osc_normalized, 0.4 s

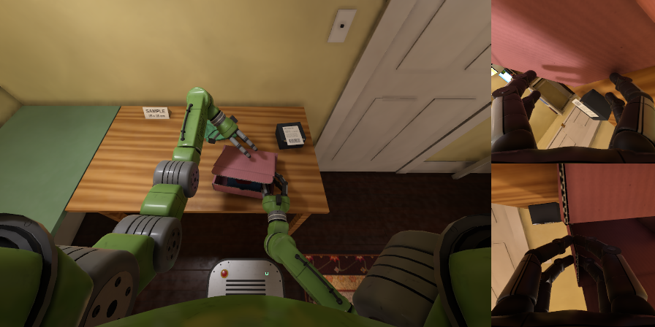R 440 -107 111, 99 -2 -14, 3 100 6, 0, tips 18 -6 146, 18 7 146, -18 8 147, -18 -5 146. L 576 -2 132, -26 -64 -72, 78 31 -55, 112, tips 18 63 147, 18 -64 147, -18 -64 147, -18 64 146. Base. Head 0 57. Camera 102 0 742, 54 0 -84, 0 -100 0

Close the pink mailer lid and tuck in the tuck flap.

[0.000, 0.000, 0.000, 0.000, 0.000, 0.000, 1.00, 0.000, 0.000, 0.000, 0.000, 0.000, 0.000, 0.000, 0.000, 0.000, 0.000, 0.000, 0.000, 0.042, -0.054, -0.006, -0.001, -0.010, 0.000, -0.91, 0.000, 0.031, 0.000, 0.000, -0.025, 0.000, 0.000, -0.023, 0.000, 0.000, 0.023, 0.000, 0.000, 0.000, 0.000, 0.000, 0.000]
